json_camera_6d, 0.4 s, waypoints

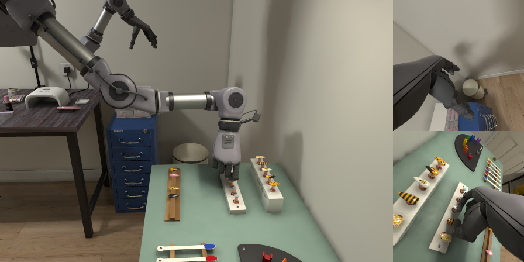R 100 127 877, -4 75 66, -6 66 -75, 8, tips 15 30 109, 22 62 109, 5 43 74, -11 40 66, -27 38 60. L -254 -405 1375, -2 91 42, -87 19 -46, 96, tips 15 12 123, 26 -105 124, 5 -106 125, -16 -106 122, -40 -102 103. Base. Camera 1331, 2 -91 -42
{"right": {"position": [0.100, 0.127, 0.877], "rotation": [0.997, 0.070, -0.015, -0.058, 0.658, -0.751], "gripper": 0.008, "thumb": [0.015, 0.030, 0.109], "index": [0.022, 0.062, 0.109], "middle": [0.005, 0.043, 0.074], "ring": [-0.011, 0.040, 0.066], "little": [-0.027, 0.038, 0.060]}, "left": {"position": [-0.254, -0.405, 1.375], "rotation": [0.496, 0.374, -0.784, -0.868, 0.192, -0.458], "gripper": 0.096, "thumb": [0.015, 0.012, 0.123], "index": [0.026, -0.105, 0.124], "middle": [0.005, -0.106, 0.125], "ring": [-0.016, -0.106, 0.122], "little": [-0.040, -0.102, 0.103]}, "base": [0.000, 0.000, 0.000]}

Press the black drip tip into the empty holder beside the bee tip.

{"right": {"position": [0.100, 0.116, 0.871], "rotation": [0.997, 0.070, -0.015, -0.058, 0.658, -0.751], "gripper": 0.007, "thumb": [0.015, 0.030, 0.109], "index": [0.022, 0.062, 0.110], "middle": [0.005, 0.044, 0.074], "ring": [-0.011, 0.040, 0.066], "little": [-0.027, 0.038, 0.059]}, "left": {"position": [-0.254, -0.405, 1.375], "rotation": [0.496, 0.374, -0.784, -0.868, 0.191, -0.458], "gripper": 0.096, "thumb": [0.015, 0.012, 0.123], "index": [0.026, -0.105, 0.124], "middle": [0.005, -0.106, 0.125], "ring": [-0.016, -0.106, 0.122], "little": [-0.040, -0.102, 0.103]}, "base": [0.000, 0.000, 0.000]}
